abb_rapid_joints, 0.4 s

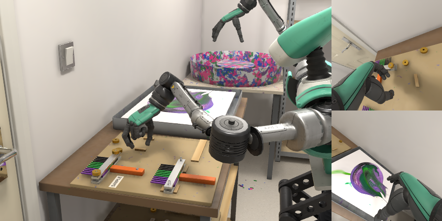R joints 159 81 -92 98 95 -105 18, 424 -420 333, 0 0 -100, 100 0 0, 96, tips 15 -12 123, 21 106 124, 4 106 125, -13 107 122, -28 104 102. L joints 101 40 -77 95 51 -97 78, 630 184 76, -1 2 -100, -86 -51 0, 37, tips 15 -21 125, 23 -72 125, 6 -73 126, -10 -40 64, -22 -39 59. Torso joints 153. Base. Camera 243 1273 577, 25 -91 -32, -96 -26 0
T_ROB_R: MoveAbsJ [159.4,80.7,-92.3,98.1,95.2,-105.1,18.0], vmax, fine, tool0;
T_ROB_R: g_MoveTo 96.0;
T_ROB_R: Set_thumb [14.9,-12.0,123.1];
T_ROB_R: Set_index [21.1,105.6,124.2];
T_ROB_R: Set_middle [3.9,106.3,125.3];
T_ROB_R: Set_ring [-12.5,106.7,121.6];
T_ROB_R: Set_little [-28.2,104.3,102.2];
T_ROB_L: MoveAbsJ [101.4,39.5,-76.5,94.6,51.1,-97.4,78.2], vmax, fine, tool0;
T_ROB_L: g_MoveTo 36.7;
T_ROB_L: Set_thumb [14.6,-20.9,124.6];
T_ROB_L: Set_index [23.3,-72.5,125.4];
T_ROB_L: Set_middle [5.8,-72.8,125.6];
T_ROB_L: Set_ring [-9.6,-40.1,64.5];
T_ROB_L: Set_little [-21.5,-38.8,58.6];
Set_torso [153.0];
Set_base [0.0,0.0,0.0];

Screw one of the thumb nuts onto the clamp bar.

T_ROB_R: MoveAbsJ [159.4,80.8,-92.3,98.2,95.2,-105.1,18.1], vmax, fine, tool0;
T_ROB_L: MoveAbsJ [104.0,16.6,-78.2,59.6,45.8,-98.7,84.5], vmax, fine, tool0;
T_ROB_L: Set_thumb [14.8,-20.8,124.6];
T_ROB_L: Set_index [23.3,-72.8,125.4];
T_ROB_L: Set_middle [5.8,-72.9,125.6];
T_ROB_L: Set_ring [-9.6,-40.0,66.1];
T_ROB_L: Set_little [-21.3,-38.9,58.8];
Set_base [0.0,-0.1,0.0];
